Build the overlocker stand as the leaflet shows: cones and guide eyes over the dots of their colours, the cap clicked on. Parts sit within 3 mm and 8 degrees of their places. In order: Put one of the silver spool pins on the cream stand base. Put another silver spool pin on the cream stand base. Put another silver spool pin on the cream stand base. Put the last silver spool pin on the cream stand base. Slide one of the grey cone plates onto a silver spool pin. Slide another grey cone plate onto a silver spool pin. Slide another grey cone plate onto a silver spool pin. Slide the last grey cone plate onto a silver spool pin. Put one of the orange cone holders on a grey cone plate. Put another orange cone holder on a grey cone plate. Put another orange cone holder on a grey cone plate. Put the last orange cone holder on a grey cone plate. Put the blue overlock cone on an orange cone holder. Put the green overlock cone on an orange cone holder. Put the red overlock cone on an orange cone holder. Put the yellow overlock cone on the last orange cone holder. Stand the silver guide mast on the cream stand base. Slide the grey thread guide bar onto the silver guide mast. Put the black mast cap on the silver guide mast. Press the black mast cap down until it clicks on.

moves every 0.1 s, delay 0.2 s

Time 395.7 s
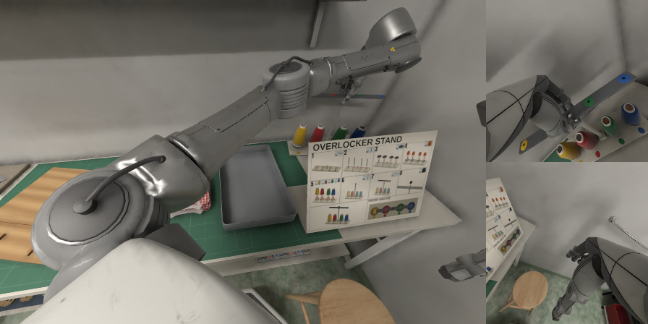C545 R579559259500600500599500490104t509490633i525612635m507613635r489613631e617480215 L604568409500600501493501400019t515469634i526434635m507434636r489453560e524538342

L498505498t499480494
L498505498t499480494
L498505498t499480494
L498505499t499480494
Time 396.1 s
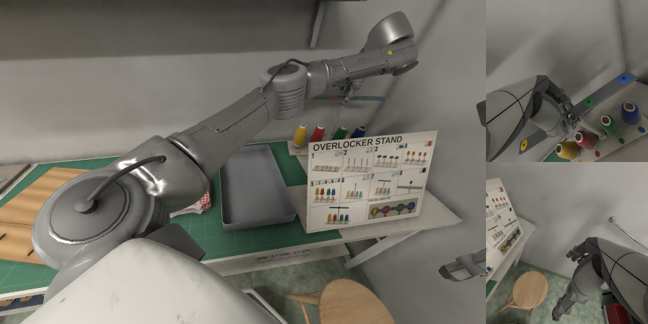C545 R579559259500600500599500490104t509490633i525612635m507613635r489613631e617480215 L603570409500600501493501400019t515469634i526434635m507434636r489453560e523540343

L498505499t499480494
L498505498t499480494
L498505498t499483495i499508497m500509496
L497504499t499493498i500503499m500504498
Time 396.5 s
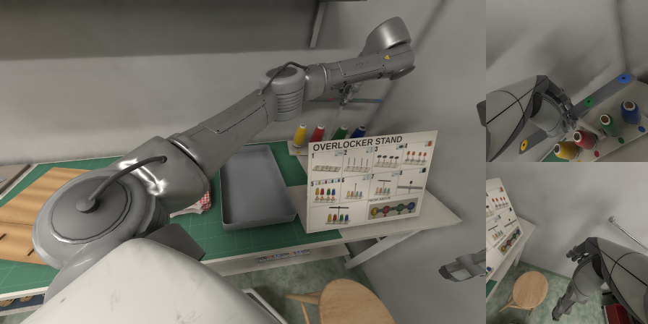C545 R579559259500600500599500490104t509490633i525612635m507613635r489613631e617480215 L603572409500600501492501400019t515469634i526434635m507434636r489453560e522541343

L497503499t500501500i500499500m499500500
Lm499499500
Li500499500m500499500
Lt500500499i500499500m500499500
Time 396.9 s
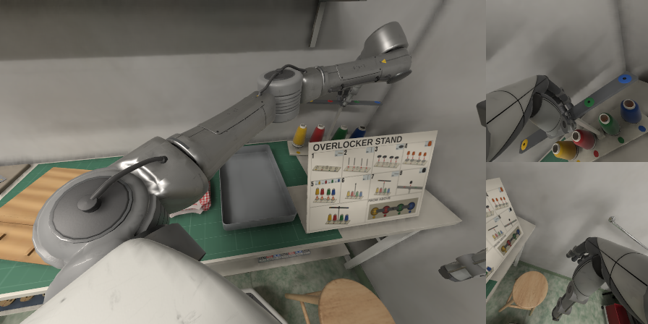C545 R579559259500600500599500490104t509490633i525612635m507613635r489613631e617480215 L603574409500600501493501400022t515471634i526433635m506433636r489453560e522542344

L499500499t500502500i500498500m500498500
Lt499505500i500493500m500493500r500501502
Li500494500r500501505
Lt500502500r500501506
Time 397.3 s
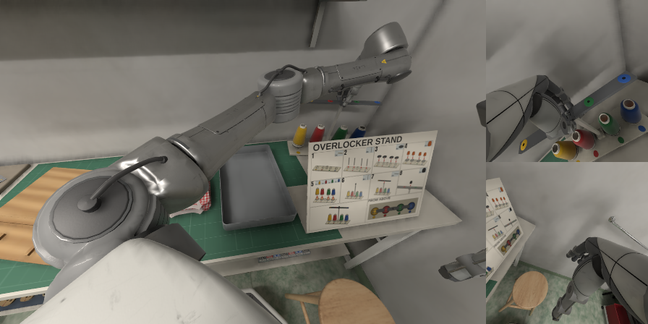C545 R579559259500600500599500490104t509490633i525612635m507613635r489613631e617480215 L603574409500600501492501400027t515473634i526430635m507430636r489454561e522542344

Lt500499500r500501506
Lr500501505
Lr500502504
Lt500499500r500501503
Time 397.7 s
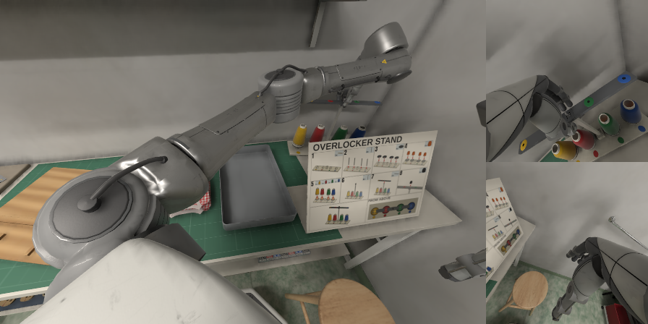C545 R579559259500600500599500490104t509490633i525612635m507613635r489613631e617480215 L603574409500600501493501400033t515474634i526426635m507425636r489455568e522542344

hold
hold
L498491498
L498483497e504487494
L498478494e504486494
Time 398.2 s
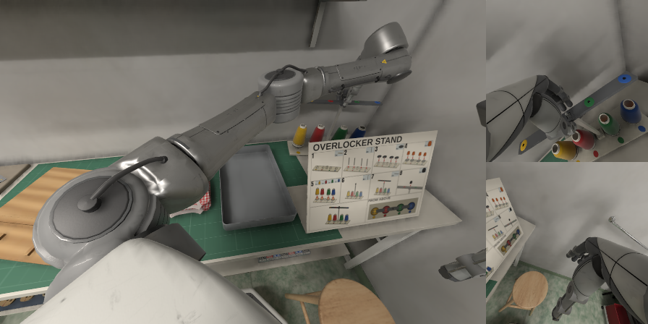C545 R579559259500600500599500490104t509490633i525612635m507613635r489613631e617480215 L603574409500600501493501400032t515473634i526426635m507425636r489456571e522542343

L499478489t500499500i500501500m500501499
L500484479
L501492470m500501500
L501499463500501500500
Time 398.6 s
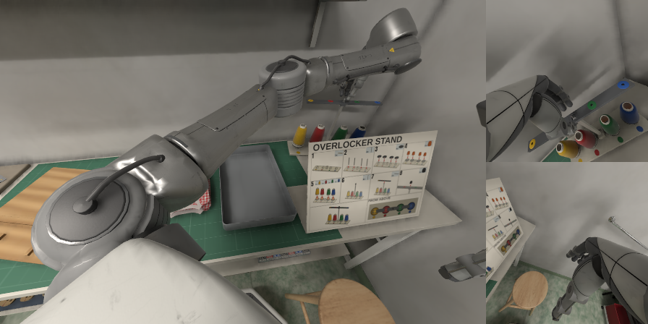C545 R579559259500600500599500490104t509490633i525612635m507613635r489613631e617480215 L604566406500600501493501400031t515473634i526426635m507426635r489456571e521537343

L499505460500503500500
L490512460500506500500e477513518
L479520463499510500500e466518524
L468527468499513501500e458523526
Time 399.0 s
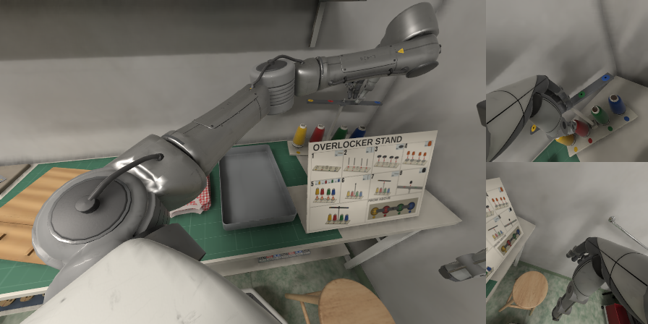C545 R579559259500600500599500490104t509490633i525612635m507613635r489613631e617480215 L604566391501600502490502401030t515472634i526427635m507426636r489456571e514540350

L460532475498514501500e453526525
L455534481498514500500
L452533488498514500500
L449530498499514501500
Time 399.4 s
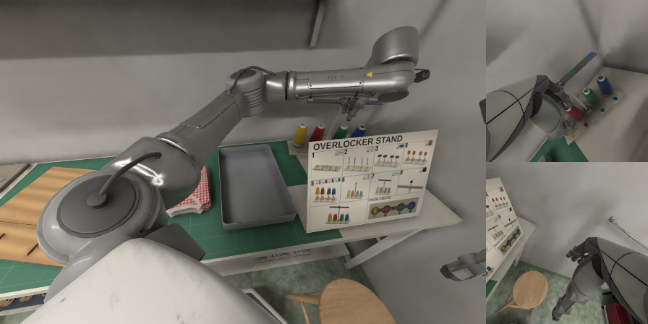C545 R579559259500600500599500490104t509490633i525612635m507613635r489613631e617480215 L591577379501600502472502404030t515472634i526427635m507426636r489456571e493550360

L448526506499514501500
L447525511499515501500
L447526513499515501500e434510503
L449525518499514500500e437505499
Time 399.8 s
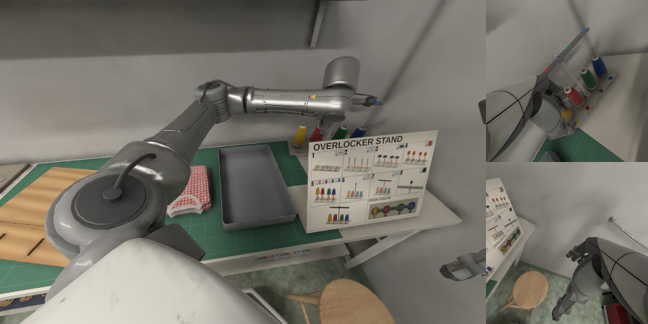C545 R579559259500600500599500490104t509490633i525612635m507613635r489613631e617480215 L571589379501600502453502412030t515472634i526427635m507426636r489456571e467558365

L453524522499514500500
L462523529499513500500
L471520533500512500500
L481516529500509500500
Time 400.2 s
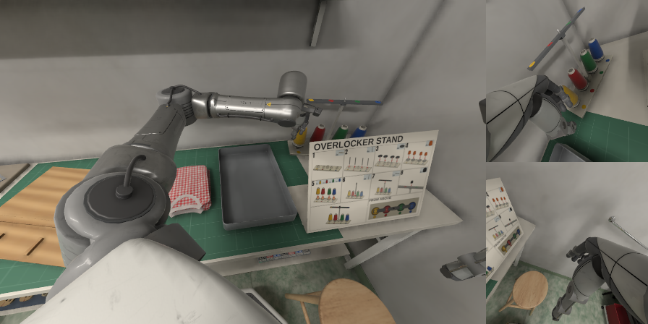C545 R579558259500600500599500490104t509490633i525612635m507613635r489613631e618480214 L551599387501600501436501423030t515472634i526427635m507426636r489456571e443560364

L487511521500506500500
L494504510500503500500
L498501502
hold
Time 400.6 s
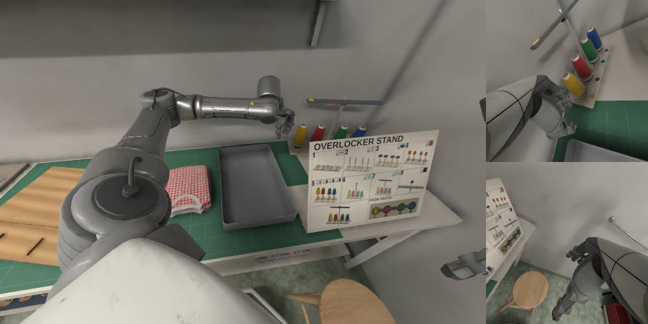C545 R579558259500600500599500490104t509490633i525612635m507613635r489613631e618480214 L543606398501600500427501431030t515472634i526427635m507426636r489456571e437560362

hold
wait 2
L501498498
L503498498
hold
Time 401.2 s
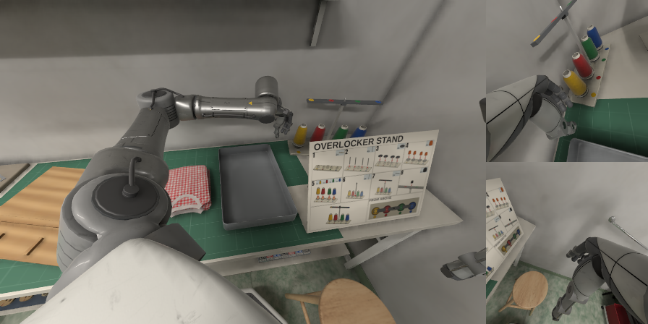C545 R579558259500600500599500490104t509490633i525612635m507613635r489613631e617480214 L543606399501600500427501432030t515472634i526427635m507426636r489456571e437561362

hold
hold
hold
B494501506
B484502518
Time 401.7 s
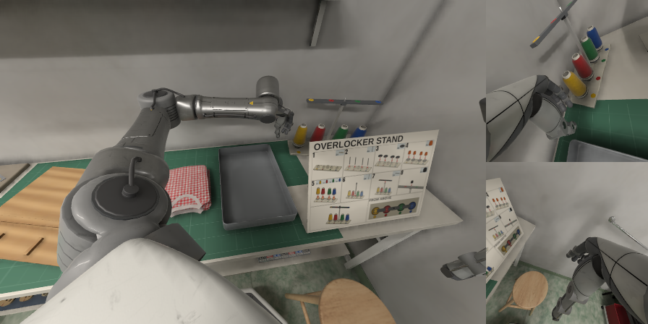C545 R579558259500600500599500490104t509490633i525612635m507613635r489613631e617480214 L544606399501600500427501432030t515472634i526427635m507426636r489456571e437561362

B472503531
B461504543
B450505553
B442506562
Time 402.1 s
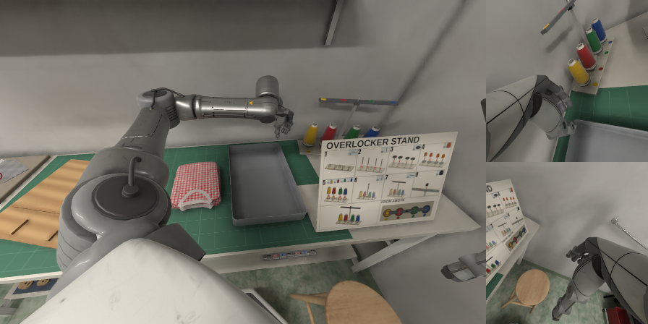C545 R578558258500600500599500490104t509490633i525612635m507613635r489613631e616480213 L543606398500600500427501432030t515472634i526427635m507426636r489456571e436560362

B437506568
B434505572
B432505574
B432505574
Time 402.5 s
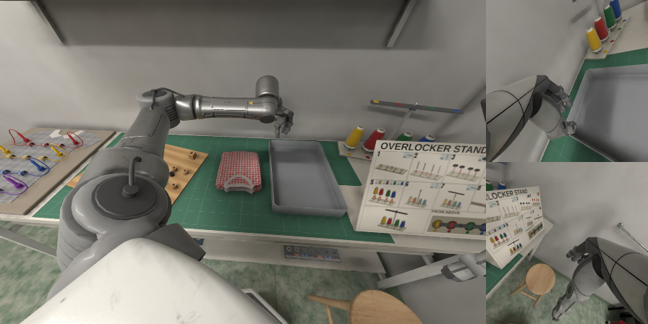C545 R579558259500600500599500490104t509490633i525612635m507613635r489613631e618480214 L544606398501600500427501432030t515472634i526427635m507426636r489456571e437560362

B435505571
B440505565
B448505558
B457505548
